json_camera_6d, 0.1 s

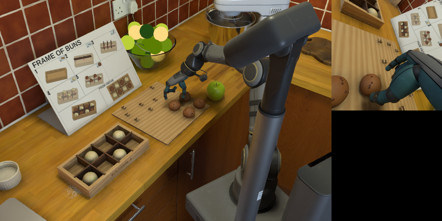R 35 -55 1421, 0 77 63, -99 8 -9, 37, tips 12 5 104, 12 73 105, 5 37 62. Base. Camera 927, 0 -77 -63
{"arm": {"position": [0.035, -0.055, 1.421], "rotation": [0.121, 0.630, -0.767, -0.993, 0.076, -0.094], "gripper": 0.037, "thumb": [0.012, 0.005, 0.104], "index": [0.012, 0.073, 0.105], "middle": [0.005, 0.037, 0.062]}, "base": [0.000, 0.000, 0.000]}

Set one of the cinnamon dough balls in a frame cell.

{"arm": {"position": [0.034, -0.033, 1.438], "rotation": [0.121, 0.627, -0.770, -0.993, 0.076, -0.094], "gripper": 0.029, "thumb": [0.012, 0.011, 0.104], "index": [0.012, 0.068, 0.105], "middle": [0.005, 0.037, 0.062]}, "base": [0.000, 0.000, 0.000]}
